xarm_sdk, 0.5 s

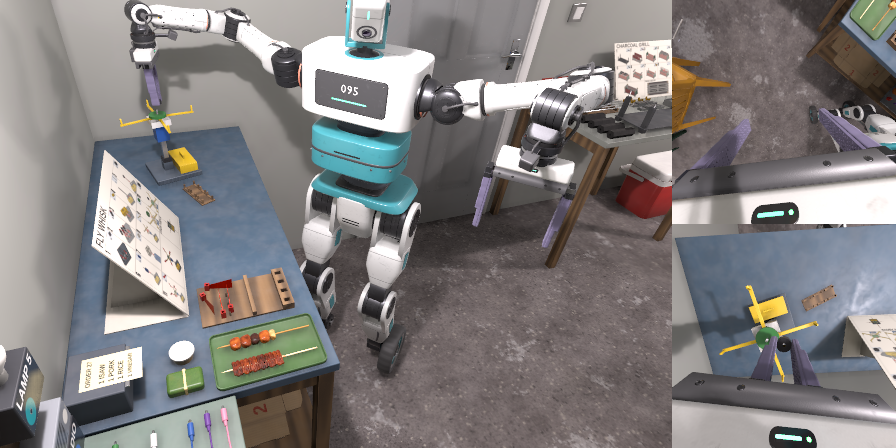R 177 -665 291, 0 1 -100, 82 58 1, 26. L 351 472 325, 0 0 -100, 0 -100 0, 128. Base. Camera 1170 453 871, -72 -33 -60, -45 89 5
right.set_servo_cartesian([176.6, -664.6, 291.4, 179.7, -0.4, 125.1])
right.set_gripper_position(170)
left.set_servo_cartesian([351.2, 471.9, 325.1, 180.0, 0.0, 0.1])
left.set_gripper_position(850)
base.move(0.0, 0.0, 0.0)

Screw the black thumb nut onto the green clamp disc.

right.set_servo_cartesian([155.3, -696.7, 266.6, 180.2, -0.3, 129.8])
right.set_gripper_position(0)
left.set_servo_cartesian([351.1, 472.1, 325.1, 180.0, 0.0, 0.1])
